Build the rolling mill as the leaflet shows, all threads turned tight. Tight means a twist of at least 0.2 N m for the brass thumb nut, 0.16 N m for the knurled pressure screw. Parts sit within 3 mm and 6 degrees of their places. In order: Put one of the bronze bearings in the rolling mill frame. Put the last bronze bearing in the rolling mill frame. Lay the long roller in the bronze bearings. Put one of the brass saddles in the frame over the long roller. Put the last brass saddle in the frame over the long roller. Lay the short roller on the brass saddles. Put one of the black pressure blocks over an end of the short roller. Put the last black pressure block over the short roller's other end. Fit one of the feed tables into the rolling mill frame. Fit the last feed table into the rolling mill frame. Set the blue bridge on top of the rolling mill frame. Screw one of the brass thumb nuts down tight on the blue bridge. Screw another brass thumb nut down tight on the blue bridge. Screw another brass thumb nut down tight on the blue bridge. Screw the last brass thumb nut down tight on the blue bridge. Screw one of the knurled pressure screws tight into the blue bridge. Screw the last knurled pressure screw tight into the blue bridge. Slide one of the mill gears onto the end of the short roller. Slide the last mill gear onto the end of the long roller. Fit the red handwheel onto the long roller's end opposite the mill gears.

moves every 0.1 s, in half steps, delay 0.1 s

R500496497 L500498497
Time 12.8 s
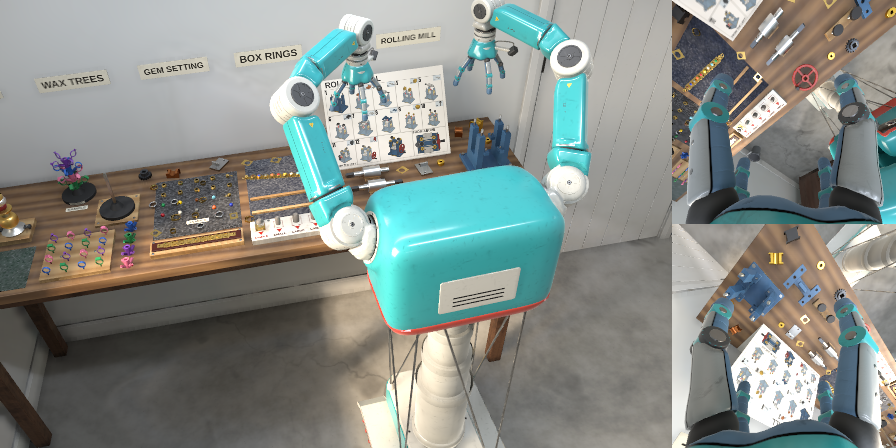C542 R595722654501600500402501479126t500427623i572500623m500572623r428500623e638683598 L504719620500600499598500521126t500573623i573500623m500427623r427500623e467679560

Ri502500499r498500499
Ri509500496r491500496
Ri512500494r488500494
Ri519500488r481500488
Ri515500490r485500490
Ri511500492r489500492
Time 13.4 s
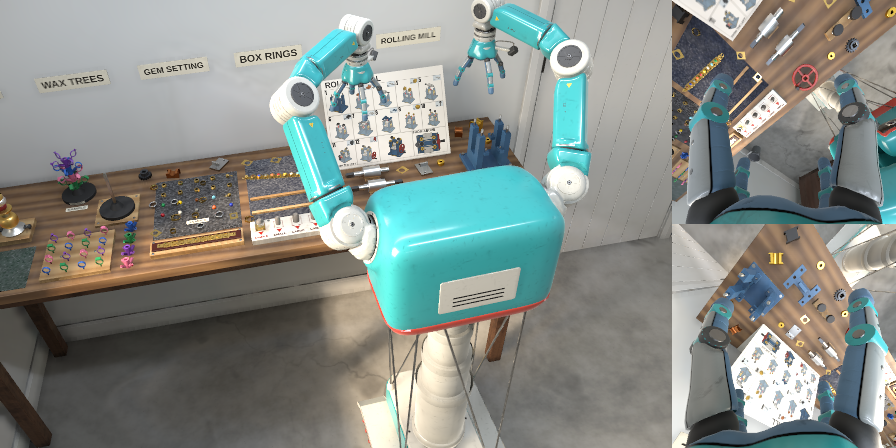C542 R595722654501600500402501479126t500427623i587500616m500572623r413500616e638683598 L504719620500600499598500521126t500573623i573500623m500427623r427500623e467679560

Ri507500495r493500495
hold
hold
L490494490
L472492476
L449500464
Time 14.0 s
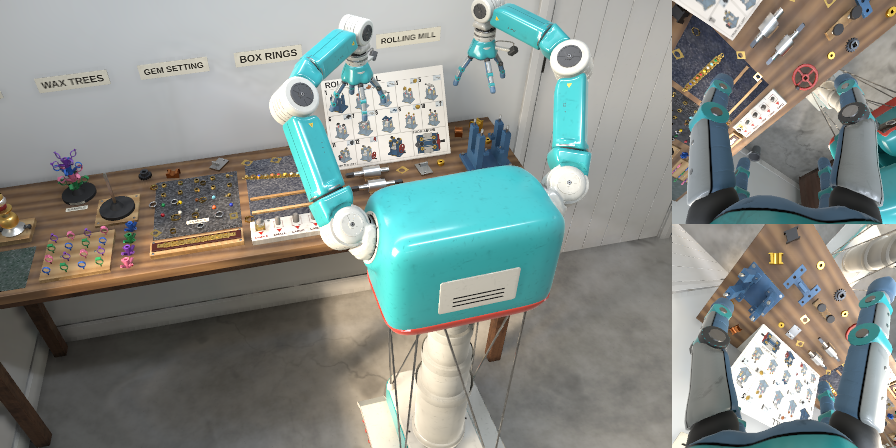C542 R595722654501600500402501479126t500427623i595500610m500572623r405500610e638683598 L504719619500600499598500521126t500573623i573500623m500427623r427500623e466679559

L431516450
L421530445
L421536445e425514439
L423540446
R502498499 L424540445
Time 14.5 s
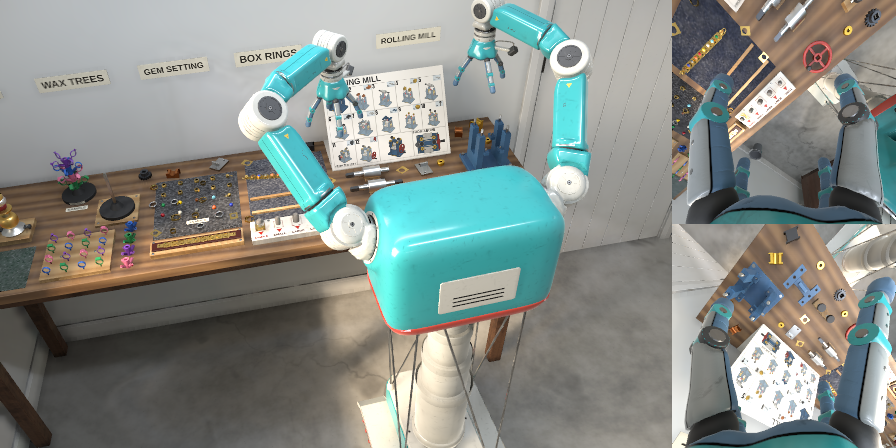C542 R595722654501600500402501479126t500427623i595500610m500572623r405500610e638683598 L485724607500600499598500521126t500573623i573500623m500427623r427500623e447681546

L424544448
L424544448
L425544446501500502500
L425546446e454536432
L427546448
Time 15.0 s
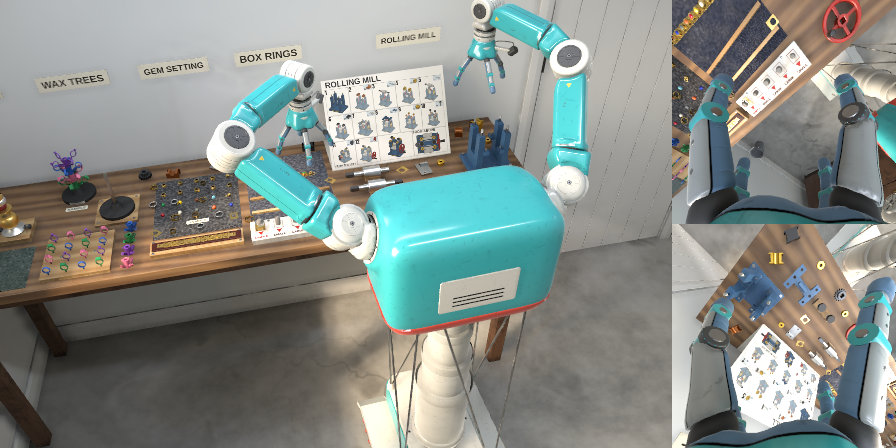C542 R595722654501600500402501479126t500427623i595500610m500572623r405500610e638683598 L465737593500600500598500521126t500573623i573500623m500427623r427500623e430690530

L427546448
L427548448
L428550450
L438544457
L457536468
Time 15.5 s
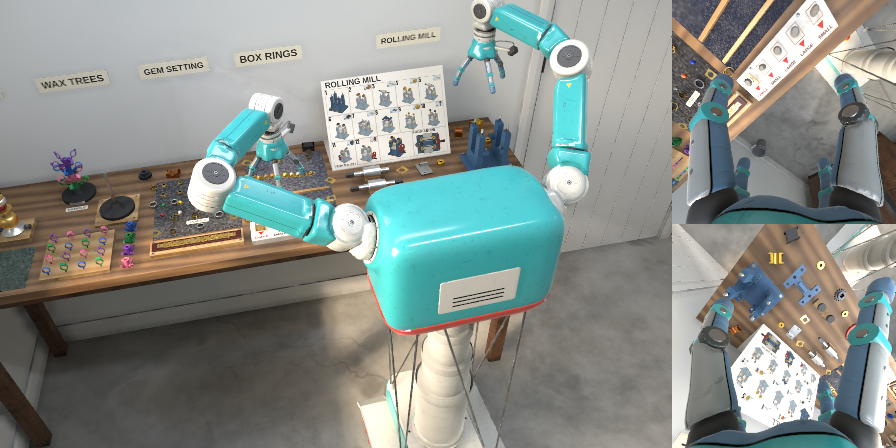C542 R595722654501600500402501479126t500427623i595500610m500572623r405500610e638683598 L444751580500600500598500521126t500573623i573500623m500427623r427500623e421703511

L475522481
L489508493
hold
hold
hold
hold
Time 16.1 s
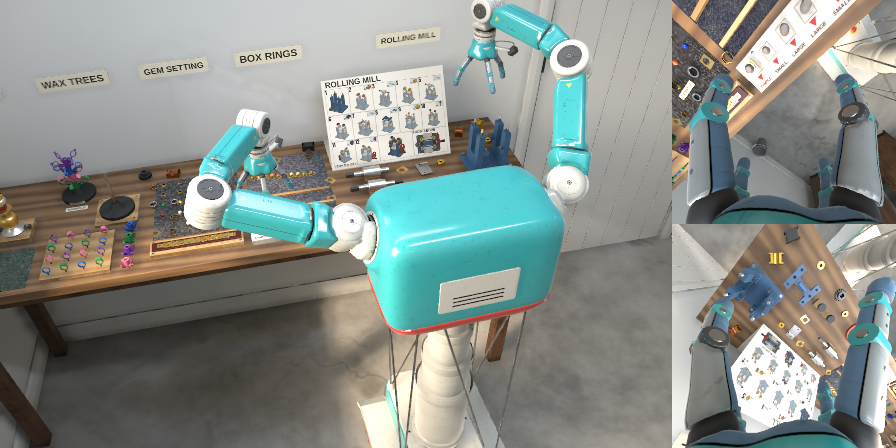C542 R595722654501600500402501479126t500427623i595500610m500572623r405500610e638683598 L438756575500600500598500521126t500573623i573500623m500427623r427500623e419707505

L500494497
L502494496
hold
hold
hold
B500500503
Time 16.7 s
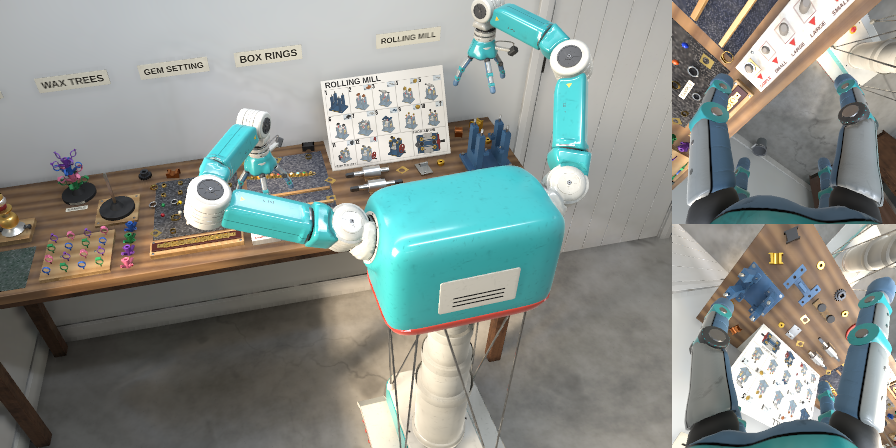C542 R595722654501600500402501479126t500427623i595500610m500572623r405500610e638683598 L438756575500600500598500521126t500573623i573500623m500427623r427500623e419707505

B501500510
B503500521
B504501533
R498496497 B505502541
R497498500 L499498498 B506503548
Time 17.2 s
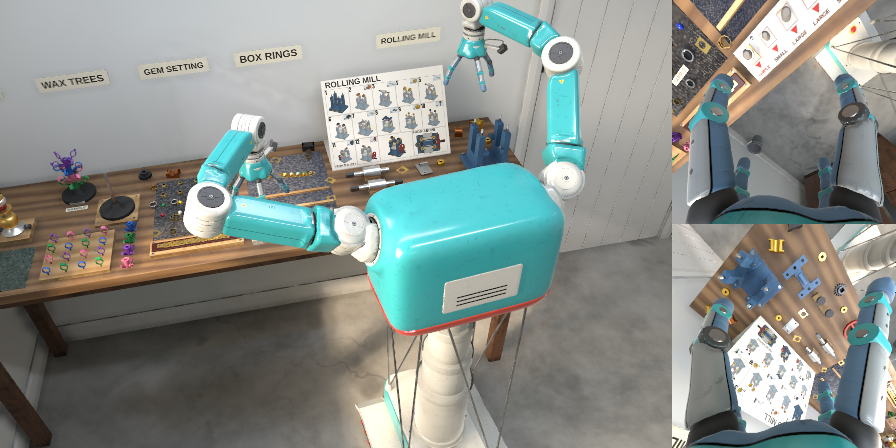C542 R586722657501600500404501472126t500427623i595500610m500572623r405500610e633683603 L435756567500600500596500528126t500573623i573500623m500427623r427500623e420707499

B507504555
L499498498 B508506561
R499498498 B509508564
L499498498 B509510564
B509512566
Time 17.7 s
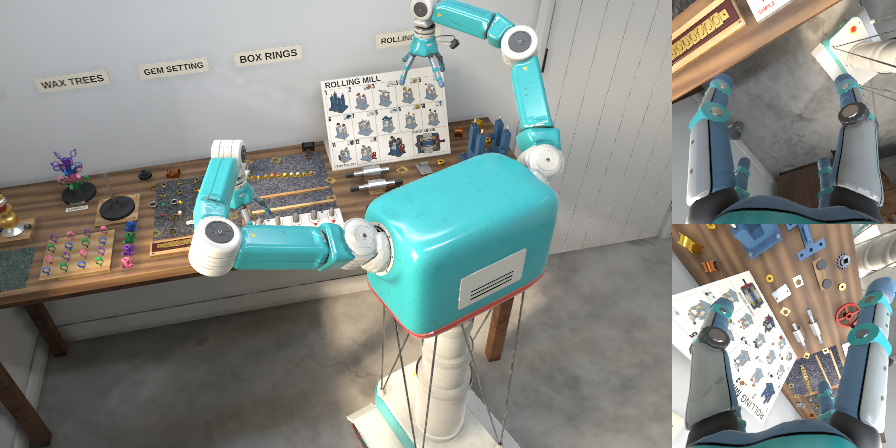C542 R550722664501600501414501449126t500427623i595500610m500572623r405500610e611683622 L426756540500600500586500550126t500573623i573500623m500427623r427500623e428707471

B510515570
R499496498 B512517570
B513520566
B513522559
B512524553
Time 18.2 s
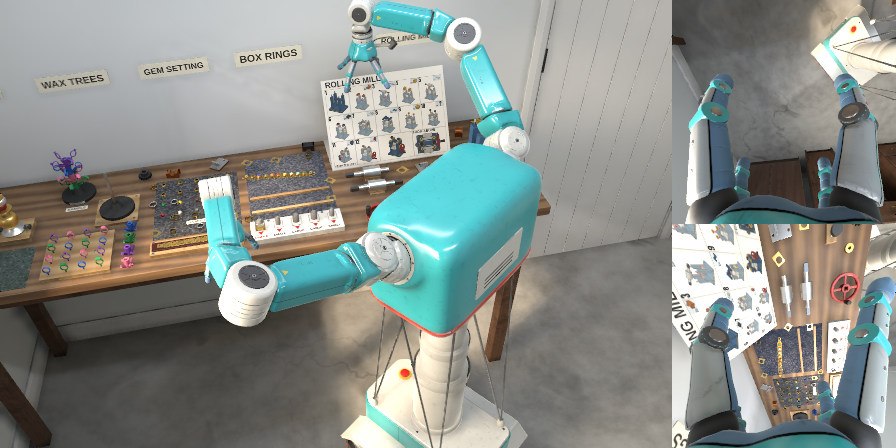C542 R506722660500600501433501425126t500427623i595500610m500572623r405500610e577683638 L425756504500600500567500574126t500573623i573500623m500427623r427500623e448707439

B512526548
B511528542
B510530535
L500498500 B508532526
R503498500 B506533517
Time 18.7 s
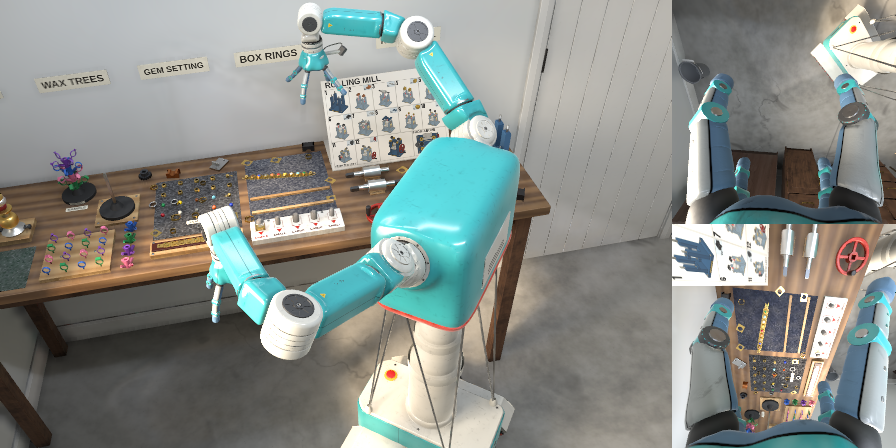C542 R472722649500600501453501412126t500427623i595500610m500572623r405500610e545683645 L430756478500600500548500588126t500573623i573500623m500427623r427500623e469707420

L498498501 B504535508
B503536501
R506496501 B501536498
B504537498
B512537511
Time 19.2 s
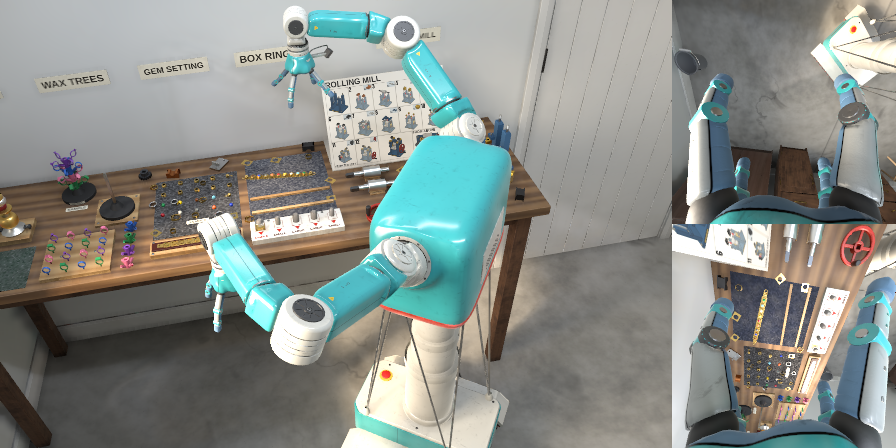C542 R465722647500600501457501410126t500427623i595500610m500572623r405500610e536683646 L431756474500600500543500590126t500573623i573500623m500427623r427500623e474707416

B523537516
R490502500 B533536520
B542536529
B551537539
R495498496 L498500497 B558538547
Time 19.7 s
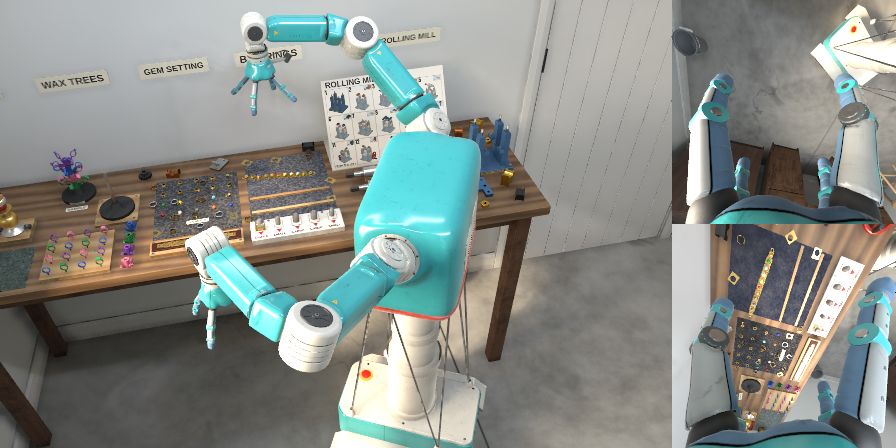C542 R433721638500600501471500404126t500427623i595500610m500572623r405500610e506683648 L426756462500600500529500596126t500573623i573500623m500427623r427500623e477707412

B563539554
B566539557
L503496500 B567541556
B566542554
B563544552
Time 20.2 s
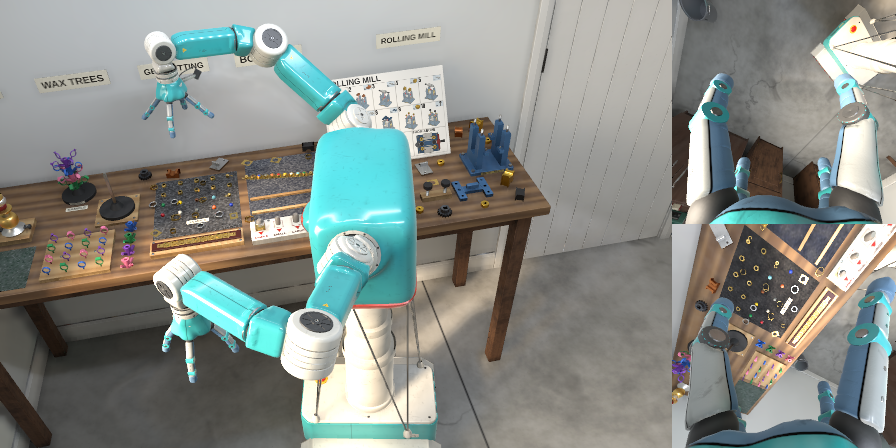C542 R373722613500600501499501400126t500427623i595500610m500572623r405500610e444683643 L415756442500600500502500600126t500573623i573500623m500427623r427500623e478707408

B559545546
L500498500 B553546537
B544548528
B535549518
B524550506
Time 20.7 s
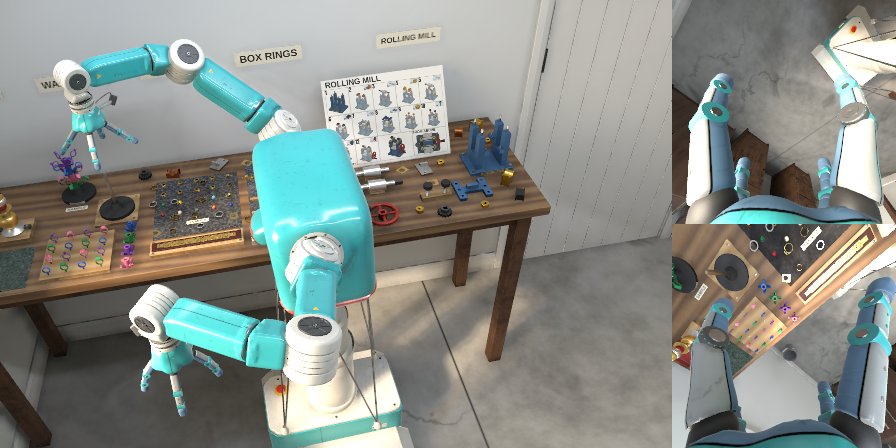C542 R330722581500600501522501402126t500427623i595500610m500572623r405500610e390683626 L409756425500600500479500598126t500573623i573500623m500427623r427500623e479707406

R508494504 L504496502 B513551493
hold
R508494504
hold
hold
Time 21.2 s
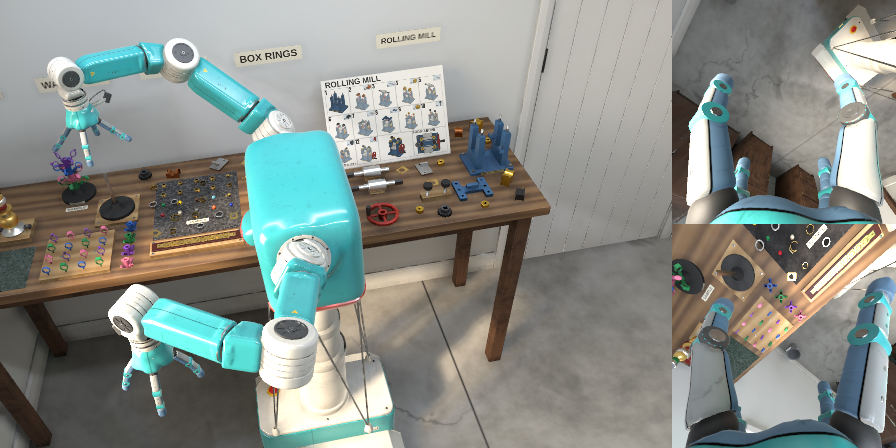C542 R328721587500600500517500402126t500427623i595500610m500572623r405500610e385683627 L400756427500600500483501599126t500573623i573500623m500427623r427500623e469707404

hold
L504498499
hold
L500496503
hold
